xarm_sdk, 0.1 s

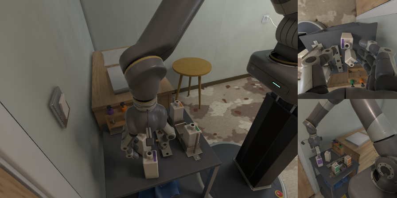R 627 176 1027, 3 -1 -100, 100 -8 3, 63, tips 0 -45 175, 30 42 178, 0 42 178, -30 42 178. Base. Camera 636 487 1461, -6 -78 -62, -99 13 -7
arm.set_servo_cartesian([627.4, 176.0, 1026.5, 178.2, 0.2, 85.4])
arm.set_gripper_position(354)
arm.move_thumb(0.0, -44.5, 175.4)
arm.move_index(30.3, 42.5, 177.8)
arm.move_middle(0.0, 42.2, 178.2)
arm.move_ring(-30.3, 42.4, 178.1)
base.move(0.0, 0.0, 0.0)

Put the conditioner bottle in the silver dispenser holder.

arm.set_servo_cartesian([627.5, 176.1, 1013.4, 178.2, 0.2, 85.4])
arm.set_gripper_position(358)
arm.move_thumb(0.0, -44.9, 175.4)
arm.move_index(30.3, 42.8, 177.8)
arm.move_middle(0.0, 42.2, 177.9)
arm.move_ring(-30.3, 42.7, 178.1)
base.move(0.1, 0.0, 0.0)
